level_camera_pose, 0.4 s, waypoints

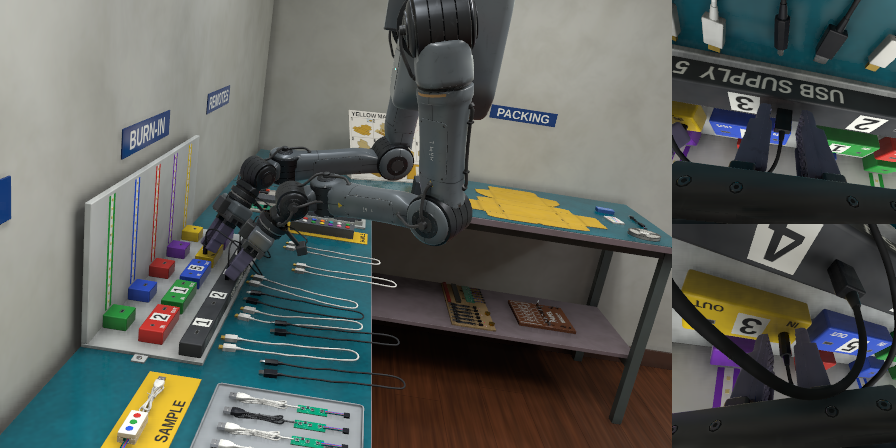R -227 553 1468, -44 86 -27, 53 0 -85, 23. L -148 552 1327, -52 85 3, -5 0 -100, 27. Base. Camera 605, 4 30 95, 99 -14 0
R443638617456586473553500415023 L463638582448585503495500400027 B500500500

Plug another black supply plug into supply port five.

R453616615423563490537532413023 L470618578437577506462476411021
